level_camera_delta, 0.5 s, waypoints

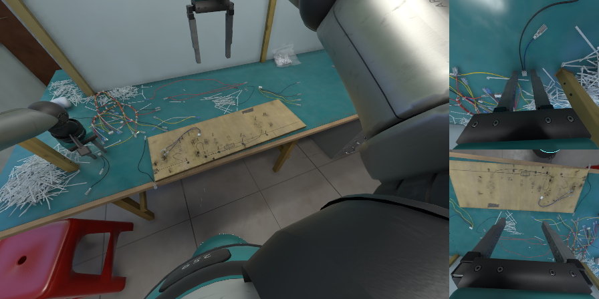R -33 192 475, 0 100 0, -93 0 -37, 80. L -484 473 325, -20 97 16, -63 0 -77, 27. Camera 1227, 0 81 59, 100 0 0

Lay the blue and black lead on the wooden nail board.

R500500500 L499501500500500500473
